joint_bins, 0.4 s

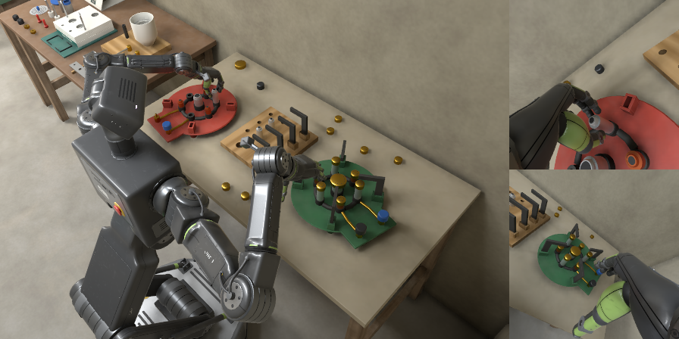R joints 62 108 -23 133 -76 82 -145, 298 -360 1154, 1 0 -100, 100 -1 1, 96, tips 15 -12 123, 21 106 124, 4 106 125, -13 107 122, -28 104 102. L joints 88 62 -97 97 60 -52 50, 565 331 924, 3 -1 -100, -100 -5 -3, 27, tips 14 -25 124, 24 -67 125, 6 -67 125, -10 -43 56, -22 -42 52. Torso joints 410. Base. Camera -256 -847 2082, 42 50 -76, 72 -69 -6

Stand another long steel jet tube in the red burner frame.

128 128 128 128 128 128 128 255 128 128 128 128 128 128 128 128 128 128 128 128 128 128 128 132 130 130 130 133 123 125 81 128 127 128 128 128 128 128 129 128 128 129 134 128 129 131 128 128 128 128
